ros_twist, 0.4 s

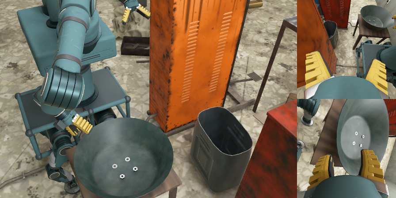R -42 -324 597, 45 -39 -80, 46 -67 58, 62. L 396 79 760, -2 -76 -65, -100 6 -3, 87. Camera -170 -1120 1490, 34 64 -69, 89 -46 0

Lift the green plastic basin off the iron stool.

right_twist: {linear: {x: 0.019, y: -0.022, z: -0.132}, angular: {x: 0.00, y: 0.00, z: 0.00}}
right_gripper: {position: 0.061}
left_twist: {linear: {x: 0.000, y: 0.000, z: 0.000}, angular: {x: 0.00, y: 0.00, z: 0.00}}
left_gripper: {position: 0.087}
